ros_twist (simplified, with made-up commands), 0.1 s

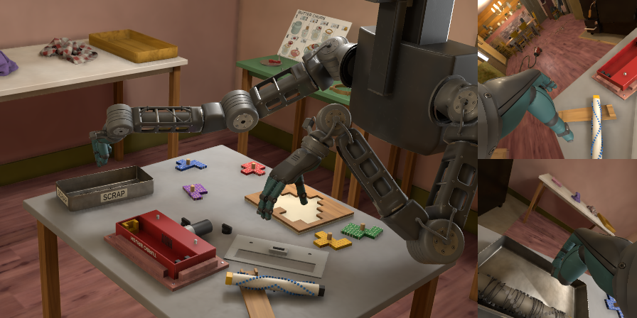R 623 -619 94, -2 -10 -99, 1 -99 10, 0, tips 20 42 103, 17 50 125, 6 44 75, -10 40 66. L 479 119 262, 0 0 -100, -100 0 0, 96, tips 15 12 123, 21 -106 124, 4 -106 125, -13 -107 122. Base. Camera 1324 1178 947, -51 -76 -39, -84 54 6

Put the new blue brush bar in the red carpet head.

right_twist: {linear: {x: 0.000, y: 0.000, z: 0.000}, angular: {x: 0.00, y: 0.00, z: 0.00}}
right_gripper: {position: 0.000}
right_thumb: {thumb_x: -0.006, thumb_y: -0.051, thumb_z: 0.048}
right_index: {index_x: 0.000, index_y: 0.000, index_z: 0.000}
right_middle: {middle_x: 0.000, middle_y: 0.000, middle_z: 0.000}
right_ring: {ring_x: 0.000, ring_y: 0.000, ring_z: 0.000}
left_twist: {linear: {x: 0.000, y: 0.000, z: 0.000}, angular: {x: 0.00, y: 0.00, z: 0.00}}
left_gripper: {position: 0.096}
left_thumb: {thumb_x: 0.000, thumb_y: 0.000, thumb_z: 0.000}
left_index: {index_x: 0.000, index_y: 0.000, index_z: 0.000}
left_middle: {middle_x: 0.000, middle_y: 0.000, middle_z: 0.000}
left_ring: {ring_x: 0.000, ring_y: 0.000, ring_z: 0.000}
cmd_vel: {linear: {x: 0.000, y: 0.000}, angular: {z: 0.00}}
